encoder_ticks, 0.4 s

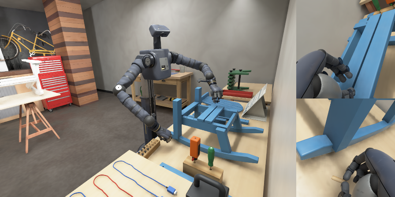R joints -4 59 -31 81 104 -34 -54, 374 -374 47, -15 18 -97, 83 55 -2, 0, tips 17 35 106, 19 53 108, 6 44 67, -10 41 61, -21 40 55. L joints 64 37 -85 98 46 -39 30, 569 39 260, 12 -12 -99, -72 68 -17, 17, tips 15 -31 124, 24 -62 125, 6 -63 125, -10 -40 66, -21 -39 60. Torso joints 802. Base. Camera 915 -1109 664, -65 70 -30, 75 66 -7
2003,2718,1697,2974,3232,1658,1437,0,17,35,106,19,53,108,6,44,67,-10,41,61,-21,40,55,2776,2465,1083,3163,2577,1603,2387,17,15,-31,124,24,-62,125,6,-63,125,-10,-40,66,-21,-39,60,802,0,0,2048

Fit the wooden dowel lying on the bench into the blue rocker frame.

1953,2806,1639,3138,2776,1834,1878,0,18,37,105,19,50,107,6,44,67,-10,41,61,-21,40,55,2777,2466,1083,3165,2577,1601,2388,17,16,-30,124,24,-63,125,6,-63,125,-10,-40,67,-21,-39,60,800,0,0,2048
